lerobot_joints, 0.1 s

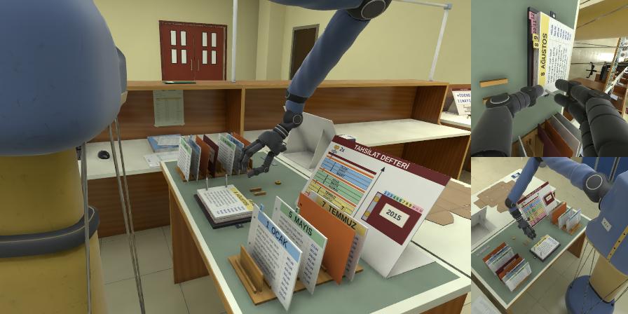R joints 54 89 -97 100 -54 36 -9, 365 -565 920, -18 67 -72, -21 69 69, 20, tips 0 -22 177, 15 19 178, -15 20 178. Torso joints 923. Base. Camera -664 -379 1333, 94 -12 -33, -12 -99 3
{"j1.pos": 54.3, "j2.pos": 88.5, "j3.pos": -96.6, "j4.pos": 100.2, "j5.pos": -53.8, "j6.pos": 35.5, "j7.pos": -9.2, "grip.pos": 13, "thumb_x.pos": 0.0, "thumb_y.pos": -22.4, "thumb_z.pos": 176.7, "index_x.pos": 15.2, "index_y.pos": 19.5, "index_z.pos": 177.7, "middle_x.pos": -15.2, "middle_y.pos": 20.1, "middle_z.pos": 178.3, "t1.pos": 923.0, "forward.pos": 0.0, "left.pos": 0.0, "turn_left.pos": 0.0}

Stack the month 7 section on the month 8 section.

{"j1.pos": 55.6, "j2.pos": 95.5, "j3.pos": -94.0, "j4.pos": 108.9, "j5.pos": -55.8, "j6.pos": 27.0, "j7.pos": -6.8, "grip.pos": 13, "thumb_x.pos": 0.0, "thumb_y.pos": -21.8, "thumb_z.pos": 176.6, "index_x.pos": 15.2, "index_y.pos": 19.6, "index_z.pos": 177.7, "middle_x.pos": -15.2, "middle_y.pos": 20.2, "middle_z.pos": 178.3, "t1.pos": 922.9, "forward.pos": 0.0, "left.pos": 0.0, "turn_left.pos": 0.0}
